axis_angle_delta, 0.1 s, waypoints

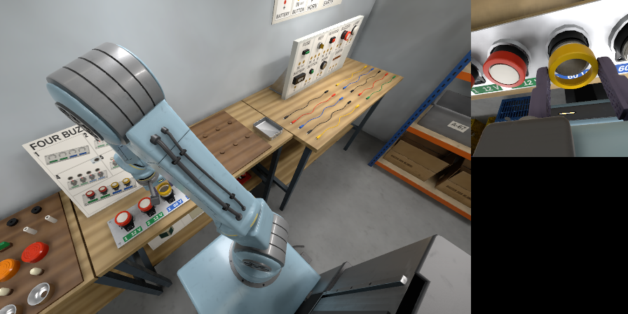R 436 135 868, -2 0 -100, 1 -100 0, 47. Base. Camera -2 135 1466, 49 -41 -77, -65 -76 0

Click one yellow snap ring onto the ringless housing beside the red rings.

position: 0.0 0.0 -0.6; gripper: 3.6
base: 0.0 0.0 0.0
